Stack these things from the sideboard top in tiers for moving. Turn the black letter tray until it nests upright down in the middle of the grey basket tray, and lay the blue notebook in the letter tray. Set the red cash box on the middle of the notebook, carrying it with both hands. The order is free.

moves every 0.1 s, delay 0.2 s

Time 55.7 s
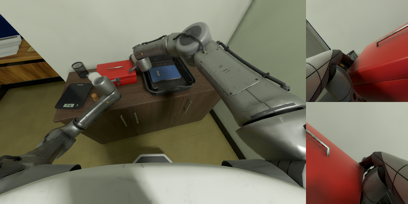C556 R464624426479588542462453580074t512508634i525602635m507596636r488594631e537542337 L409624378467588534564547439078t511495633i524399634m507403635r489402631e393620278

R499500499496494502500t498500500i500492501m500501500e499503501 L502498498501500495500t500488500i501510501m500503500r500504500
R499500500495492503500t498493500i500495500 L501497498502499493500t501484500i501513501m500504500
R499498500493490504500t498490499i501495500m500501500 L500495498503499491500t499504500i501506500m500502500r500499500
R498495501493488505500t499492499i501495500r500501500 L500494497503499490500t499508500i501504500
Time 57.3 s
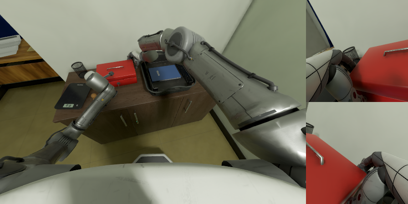C556 R460622425462591517444463574060t512513634i524590635m506588635r488586632e528542333 L410622378488591540576534445060t512488634i523411635m507411635r489414631e396623275

R488499487t500508499i501494500m500501500 L511499508t500496500i503506500m500499500
R486499486t500507500i502496500 L511498508t500495500
R487496486t501507500 L510495507t500491499i505511500m500501500
R488492487t501510500 L510490505t501486499i505515500m501503500
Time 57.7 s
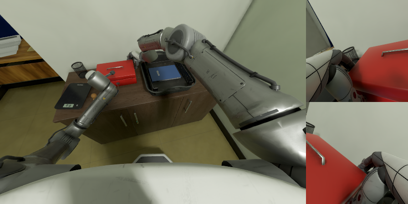C556 R460622425463591518444463574061t512510634i523589635m506586635r489583632e528541333 L410622380487591539577534446063t512488634i520406635m506412635r489416631e397623277

R489484488t501516500i501494500m500499501 L510481504t501483498i505519500m501504499
R490475489t502525499i500491500m500498500 L510473502t501483498e499491515
R491472490t503530498i500491499m500497499 L510472502t501484498e499490515
R492476491t503530498m500498499 L509476502t500487499i505519500e500492513
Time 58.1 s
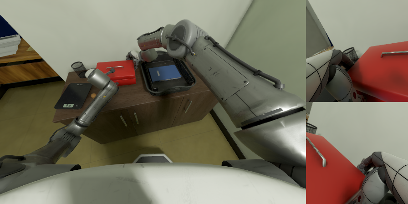C556 R459619423463591518442463573069t511502634i524587635m506587635r489583632e529537333 L411619380488591539578533447064t512487634i519402634m506412635r489416631e398622278

R492485491t503530498 L509485503t500489499m501502500e501495510
Rt503529498 Lt500490499i506518500
Rt503529498 Lt500491499
Rt503529498 Lt500491499
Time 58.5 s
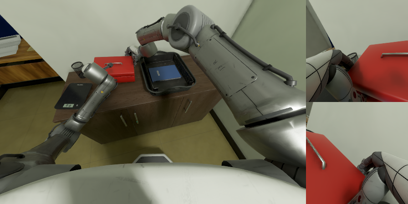C556 R459611423463591518443462573067t511502634i524587635m506584634r489583632e529530333 L411611380488591539578533447062t513485634i519401635m506412635r489416631e397619283

R492495490t503529498 L510495502t500491499
R497490488497504502500t503529498 L512490501501505500500t500492500i506518501
R502483485497506502500t503529498 L514483502501507500500t500492500
R509473480498508502500t503529498 L517473502500510501500t500491499
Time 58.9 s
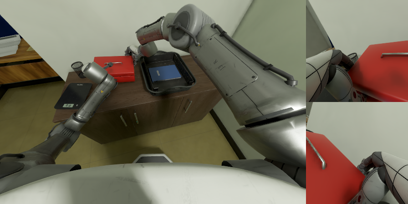C556 R459611423463591518443462573067t511502634i523587635m506584634r489583632e530530333 L411611380488591539578533447063t513485634i519401634m506411635r489416631e398619283

R515466475497511502500t503529498 L520466502500513501500t500489499i505519500
R521462473496514502500t503529498 L523461503500516501500t500488498i505520500m501503499e495483518
R525462471496515502500t503529498 L526461505500517501500t500489498e495481520
R530468471496517502500t503529498e532463490 L530467510500519501500t500489499
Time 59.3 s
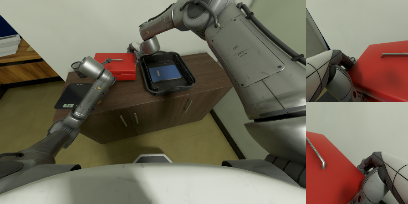C556 R466603419464591521450462578067t511502634i524587635m506584634r489583632e540517333 L414602380492591539573533440063t513485634i519400635m506411635r489416631e397617286

R535477473496519502500t503529498e530471490 L535476516500522500500t500490499
R536487476496520502500t503529498e524480492 L538486521500523500500t500490499i505519500
R536492479497521502500t503529498e519485493 L540492524500523500500t500490499
R535494480497521501500t503529498 L542496525500523500500t500490499
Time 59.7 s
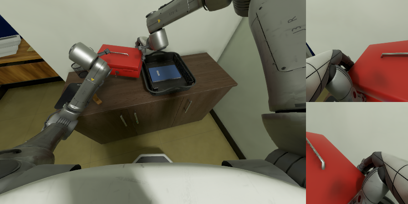C556 R482591411469591527468463587067t511503634i524587635m506584634r489583632e559502330 L423590385501592539558532425062t513485634i519401635m506411635r489416631e395610294

R534494481497521501500t503529498 L544496526500523500500t500490499
R532494482497521502500t503529498 L546496525500523500500t500490499
R532494483498521502500t503529498 L547495525501523500500t500490499
R531494484498521501500t503529498 L549496525501523500500t500491499
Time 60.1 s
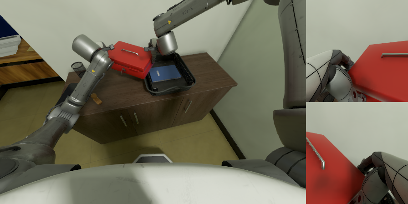C556 R500591404478592532493466594067t511503634i524587635m506584634r489583632e569497327 L437590396511593535535529411062t513485634i519401634m506411635r489416631e398606300

R529493485498522501500t503529498e498492496 L550496524500523499500t500491499
R528493487498522501500t503529498e496492496 L551496524500523499500t500491499
R527492488499521501500t503529498 L552496523501522499500t500491499
R526493488499521501500t503529498 L554496522501522499500t500491499
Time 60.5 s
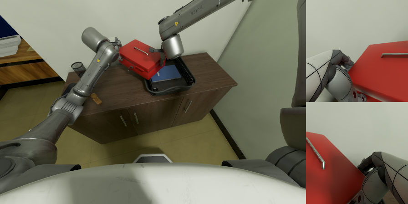C556 R517591398487593535520468593067t511503634i524587635m506584634r489583632e574494324 L453590407521594528509527404062t513485634i519401634m506411635r489416631e403600308

R525492489499522501500t503529498 L556496522501523499500t500491499
R524492491499522501500t503528498 L557496521501523499500t500491499
R523492492499521502500t503529498 L557496520501522499500t500491499
R522494493499521502500t503529498 L557497519501522499500t500491499
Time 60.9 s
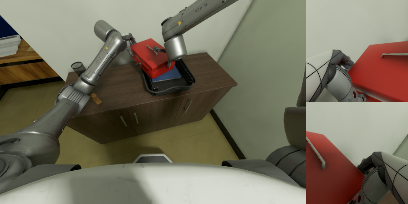C556 R531591392498593535544469584067t511503634i524587635m506584634r489583632e575491322 L472590419528594520482525405062t513485634i519401634m506411635r489416631e412591318

R520496495500521501500t503528498 L556500516501521499500t500491499
R514507498500516501500t503528498 L544510510501516499500t500491499
R506518500500511501500t503528498 L531522503502512499500t500491499
R500526502501507501500t503528498e487523515 L518529498t500491499
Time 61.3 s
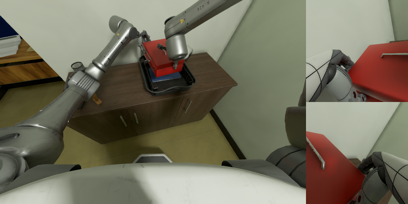C556 R542591388507594533565471570067t511503634i524587635m506584634r489583632e576491322 L492591429533594509457524413062t513485634i519401634m506411635r489416631e426579328

R497526503t503528498e486523514 L510529495t500491499
R495520503t503528498 L507523492t500491499
R495512503t503528498 L507516492t500491499
R496503503t503528498 L507506492t500491499
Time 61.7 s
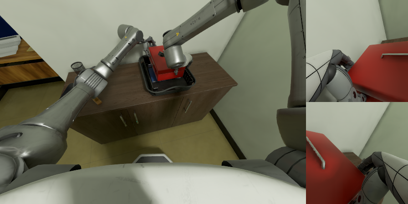C556 R545603387510594531571471565066t511503634i524587635m506584634r489583632e572498326 L499603432534594507451524417062t513484634i519401634m506411635r489416631e433580328

Rt503528498 L507500492t500491499
R496494504t503528498 Lt500491499
Rt503528498 Lt500491499
R496494504t503528498 L507497493t500491499
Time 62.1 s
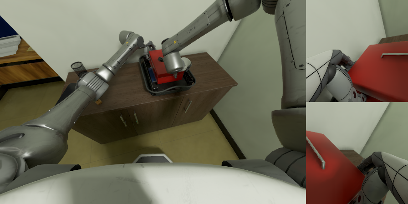C556 R545608386510594532571471564066t511503634i524587635m506584634r489583632e571502328 L499608431534594507451524417062t513485634i519401634m506411635r489416631e434582327

R496498504501503502500t503528498 L508502494500504499500t500491499
R496503503500504502500t503528498 L509507494t500491499
R496505503t503528498 L509509494500504500500t500491499
R496505504t503528498 L507509493t500491499
R496503504t503528498 L506507492t500491499
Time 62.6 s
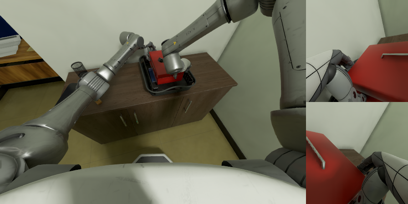C556 R545610386511595531572471564066t511503634i524587635m506584634r489583632e571504329 L500610432534594506450524417062t513485634i519401634m506411635r489416631e435582328

R495502504t503528498 L506505492t500491499
Rt502527498 L507503493t500492499
R496500504t502526498 Lt500492499m501503500
Rt502524499 Lt500491499
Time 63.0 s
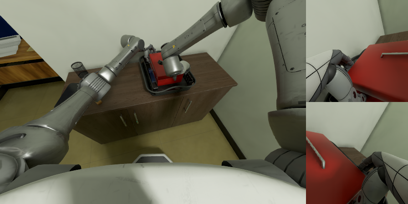C556 R545613387510595530572472564065t511505634i524588635m506584634r489583632e570506331 L500614432534594506450523417062t513484634i519400634m506411635r489416631e436583328

Rt502523499i500490500 L507499492501504499500t500491500
Rt502522499m500501501 Lt500490500
Rt502521499 Lt500491499
Rt502521499i500490499 Lt500493499i503517501
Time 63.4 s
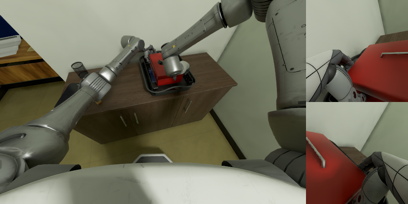C556 R545614387510595530572473564064t511506633i524590635m506584634r489583632e571506331 L500614432534594506450523417062t513484634i519400634m506411635r489416631e436583328

R499499503t501517500i500493500m500502500r500502500 L506499495t500497500i502506501m500501500
R502498500t501509500i500499500m500505500r500507500 L503499498t500501500i501500500m500499500
R505498497t500503500i501503500m500507500r500510500 L499497500i501500500r500499500
R507497494t500502500i501504500m500506500r500508500 L496496502t500501500i501499500m501499500r500498500
R507495493 L494494503t500501500i500499500m501499500
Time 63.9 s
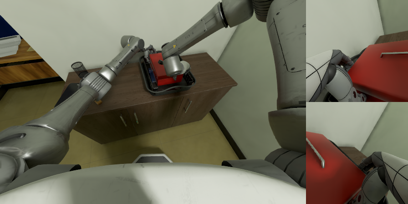C556 R546613386509595530572473564066t511507634i524590635m506587635r488586632e571506330 L500615433534594505449523417064t513484634i518399634m505410635r489416631e437582328

R506492493 L493491504t499504500i501498500m501497500r500496500
R505482494 L494481503t499506500i502501501r500493500
R504471496m500501500r500501500 L496470501i504502501m501499500r500492500
R507463496t499496500i500504500m500504500r500505500 L493461496t499506500i502499501m501496500r500492500
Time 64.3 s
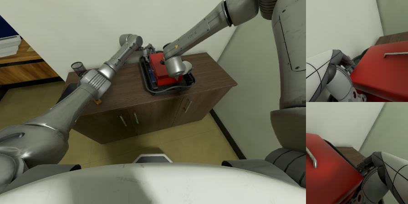C556 R548612384510595531573472562069t512508634i525594635m507593635r488594632e573504330 L498613435535594505447524418067t513486634i519398634m505408635r489414631e437579329

R513460494t499493500i500507500m500508500r500508500 L488459490t499508500i503495500m500493500r500491500
R526465492t498490500i500510500m500510500r500510500 L479465480t498510500i502492500m500490500r500490500e469500496
R539471490t498489500i500510500m500511500r500510500e546487477 L470472470t498511500m500490500r500489500
R546476488t498489499i499507500m500510500r500510500e553492474 L465477465t498511499m500489500r500490500
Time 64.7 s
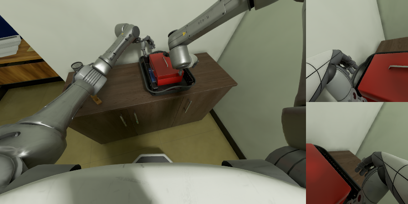C556 R552598383510594531573472562077t511505634i525598636m507597635r488598632e579494323 L494598434534594506447524419078t511494634i523396635m506403635r489403632e432575330

R548478488i499507499m500508500r500508500e555496470 L465478464t499509499i500497500m500491500r500491500
R545479489e551502469 L466480466
R541481490t500498500 L469482469
R531485492 L476486477
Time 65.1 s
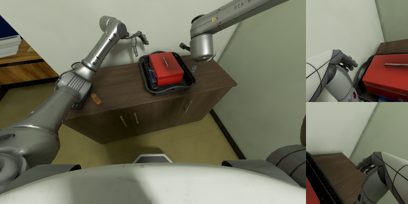C556 R570587378509595531573472562102t509492633i525609635m507611635r488611632e600489311 L481588421534594507448525418103t509508633i525389635m506389635r489389632e413580325

R520489494e520503485 L484490484
R509495497e512505494 L491495492
R503499499
hold
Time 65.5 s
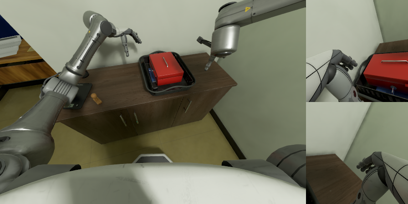C556 R584580375510595531573472562104t509489633i524612635m507612635r488613632e615490300 L470582411535594506448525419103t509511633i525387635m506388635r488387632e402582320

hold
hold
L500499498
hold
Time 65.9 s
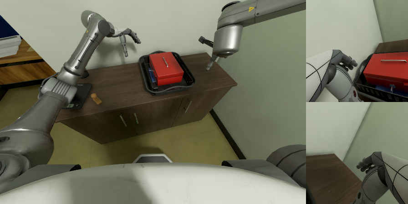C556 R584581375510595531573472562104t509490633i524612635m507612635r488613632e617490299 L470582411535594505447524419103t509511633i525387635m506388635r488387632e401582319

hold
hold
hold
hold
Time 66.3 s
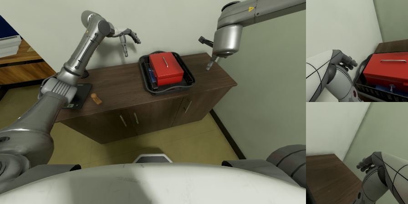C556 R584581375510595531573472562104t509490633i524612635m507612635r488613632e616490299 L470582410535594505447524419103t509511633i525387635m506388635r488387632e401582319

hold
hold
hold
hold
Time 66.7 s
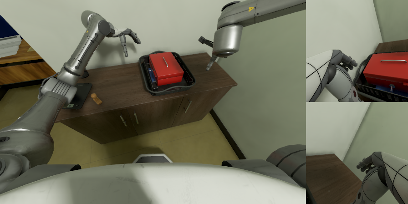C556 R584581375510595531573472562104t509490633i524612635m507612635r488613632e616490299 L470582410535594505447524419103t509511633i525387635m506388635r488387632e401582319

done
